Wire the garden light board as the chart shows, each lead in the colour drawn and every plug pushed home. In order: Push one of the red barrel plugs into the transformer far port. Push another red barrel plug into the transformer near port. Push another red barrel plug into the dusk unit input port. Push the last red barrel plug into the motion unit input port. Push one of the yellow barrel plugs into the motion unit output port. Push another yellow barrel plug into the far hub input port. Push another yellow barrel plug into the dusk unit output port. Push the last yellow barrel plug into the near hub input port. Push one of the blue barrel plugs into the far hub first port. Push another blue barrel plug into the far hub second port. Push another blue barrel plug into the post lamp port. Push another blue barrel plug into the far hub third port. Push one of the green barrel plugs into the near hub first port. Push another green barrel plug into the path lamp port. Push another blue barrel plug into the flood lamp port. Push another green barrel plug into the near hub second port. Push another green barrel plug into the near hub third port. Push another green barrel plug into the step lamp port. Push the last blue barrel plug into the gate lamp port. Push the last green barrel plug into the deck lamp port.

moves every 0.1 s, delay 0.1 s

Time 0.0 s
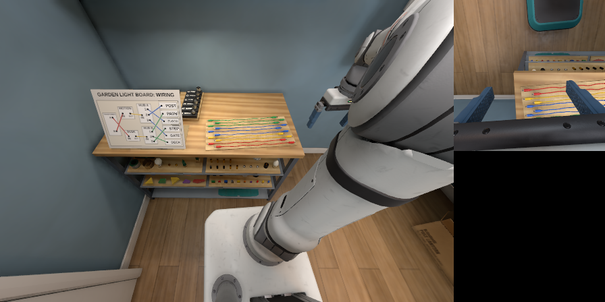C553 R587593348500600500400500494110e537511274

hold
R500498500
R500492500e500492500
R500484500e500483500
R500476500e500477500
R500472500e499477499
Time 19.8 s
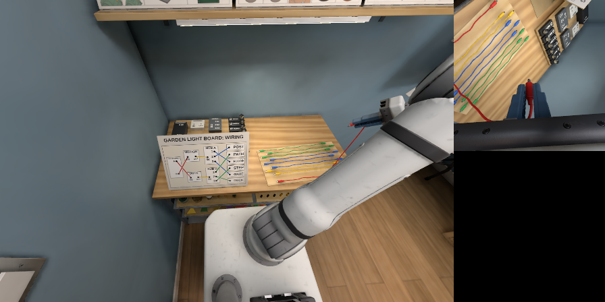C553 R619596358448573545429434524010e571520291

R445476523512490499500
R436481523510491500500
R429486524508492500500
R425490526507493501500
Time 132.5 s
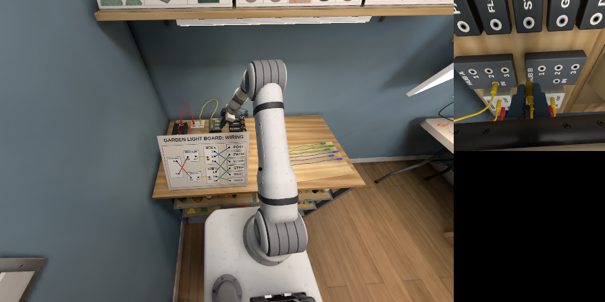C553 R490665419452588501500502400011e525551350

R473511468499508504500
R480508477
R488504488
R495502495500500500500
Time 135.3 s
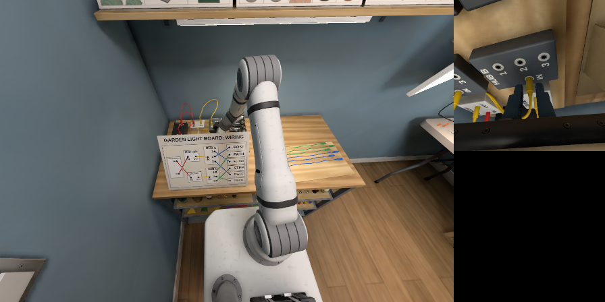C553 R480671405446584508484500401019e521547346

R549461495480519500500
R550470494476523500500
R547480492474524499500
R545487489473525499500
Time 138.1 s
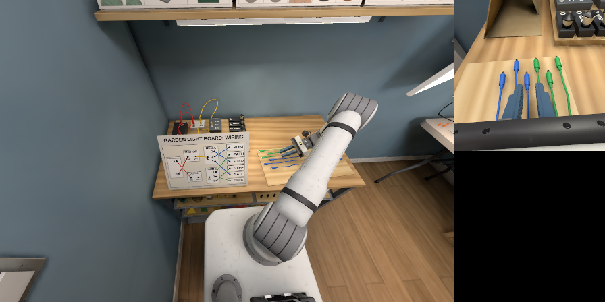C553 R579678377416553489487500599019e592573342

hold
R490505497
R480511494
R476514493500499500500
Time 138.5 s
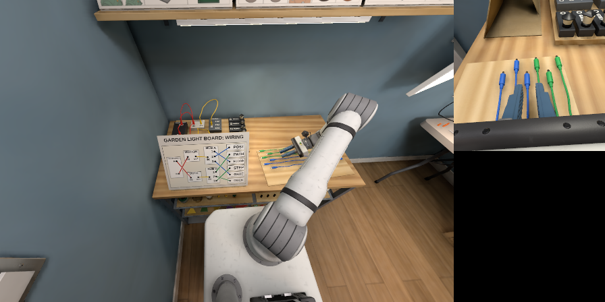C553 R577680376416553489487500599019e591573343

R481512494
R486511496
R491510498
R494510499
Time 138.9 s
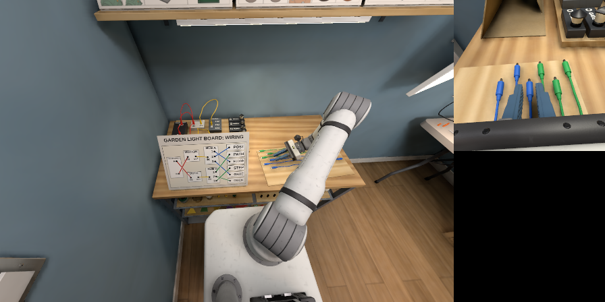C553 R570684375416553488486500599019e590573344

R496509499
R497506499
hold
hold
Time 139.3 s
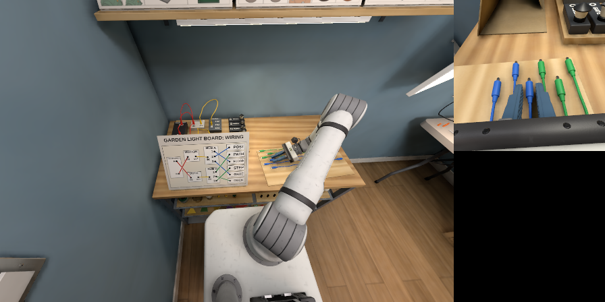C553 R568687374416553488486500599019e590576345

R500501500500500500481
hold
hold
hold
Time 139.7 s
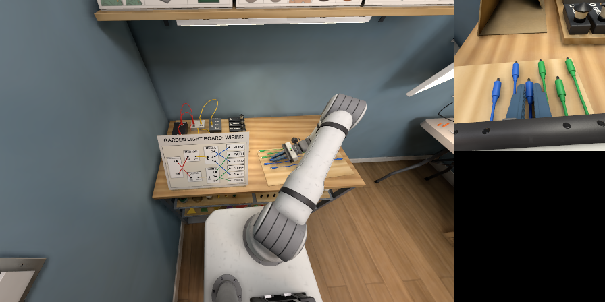C553 R568687374416553488486500599011e590576345

hold
hold
hold
hold
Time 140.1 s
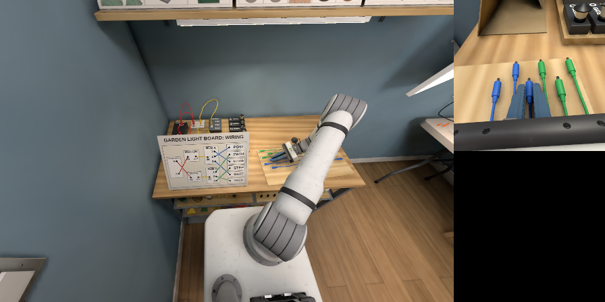C553 R568687374416553488486500599011e590576345

R502485501500500499500
R504467501501500498500
R509448502504499495500
R512439501507498494500
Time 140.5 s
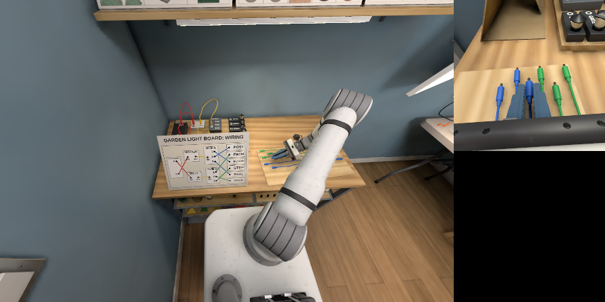C553 R569679374417555488486499599011e588570343

R518434502512497491500
R521435502517497489500
R524435503521496487500
R525436504523494486500
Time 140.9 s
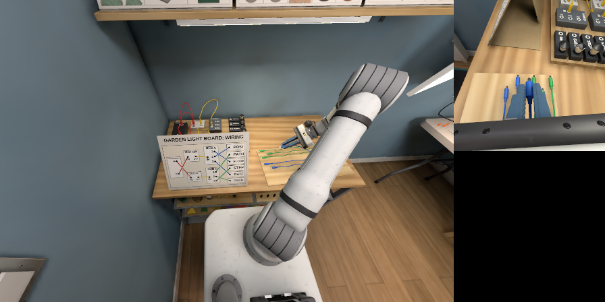C553 R576654375426567497481483597011e582548331

R526436506524493487500
R527436508524492488500
R528436510525491489500
R528436511526489490500
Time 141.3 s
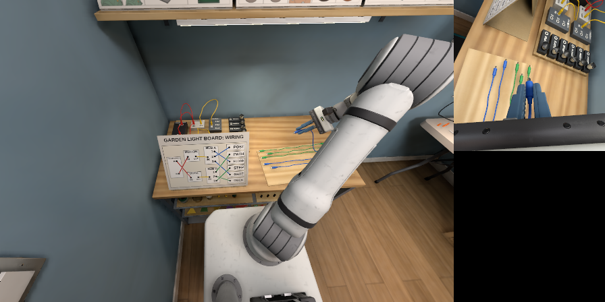C553 R587628378439578515466457584011e573530315

R528437513527488491500
R528437516527486491500
R523440522528485491500
R516446530529483492500
